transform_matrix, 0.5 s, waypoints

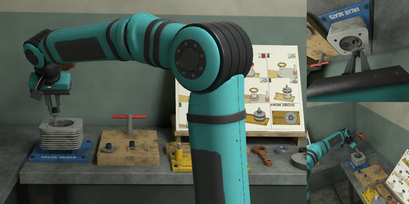R 754 165 988, 47 -21 -86, 41 91 0, 16. Camera -537 466 1354, 87 -42 -26, -43 -90 2
matrix: -0.780 0.410 0.472 0.754 0.351 0.912 -0.212 0.165 -0.518 0.000 -0.856 0.988; gripper: 0.016

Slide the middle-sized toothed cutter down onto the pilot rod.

matrix: -0.779 0.409 0.476 0.754 0.346 0.912 -0.218 0.165 -0.523 -0.006 -0.852 0.974; gripper: 0.000
